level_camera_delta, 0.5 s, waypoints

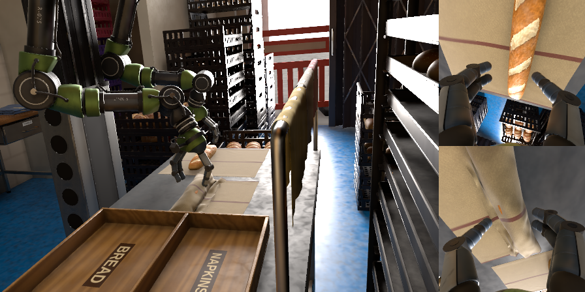R -111 399 1013, -9 100 1, -87 -8 49, 67, tips 0 -43 146, 12 41 146, -12 42 146. L -88 395 1397, 22 97 -5, -94 23 27, 67, tips 0 43 145, 12 -42 147, -12 -42 146. Base. Camera 470, -2 29 96, 100 8 0

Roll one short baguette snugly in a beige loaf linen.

R502492482498574510501t500500500i500500500m500500500 L537497434500500495501t500500500i500500500m500500500 B500500500
